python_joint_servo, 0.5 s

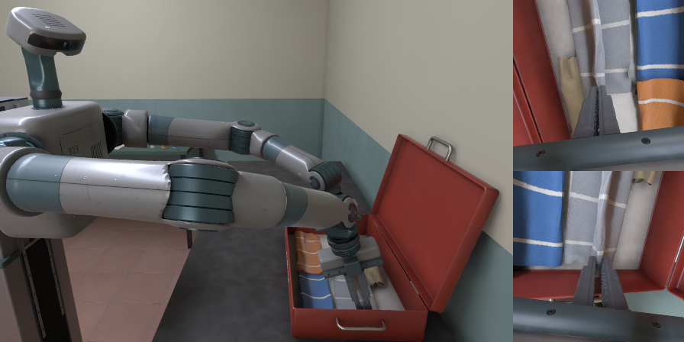R joints 95 17 -117 69 -91 55 -36, 808 -121 63, 31 3 -95, 95 1 31, 10. L joints 84 16 -95 65 -107 69 -36, 811 85 64, 31 -2 -95, -95 -1 -31, 3. Torso joints 681. Base. Camera 603 -814 625, -6 95 -31, 100 6 -1
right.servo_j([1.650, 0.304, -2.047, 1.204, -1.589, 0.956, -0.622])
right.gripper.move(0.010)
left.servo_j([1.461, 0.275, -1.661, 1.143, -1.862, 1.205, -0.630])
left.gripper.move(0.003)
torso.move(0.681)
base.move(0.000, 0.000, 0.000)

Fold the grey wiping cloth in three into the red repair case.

right.servo_j([1.635, 0.332, -2.075, 1.306, -1.646, 0.930, -0.526])
right.gripper.move(0.007)
left.servo_j([1.429, 0.317, -1.682, 1.256, -1.903, 1.193, -0.542])
left.gripper.move(0.000)
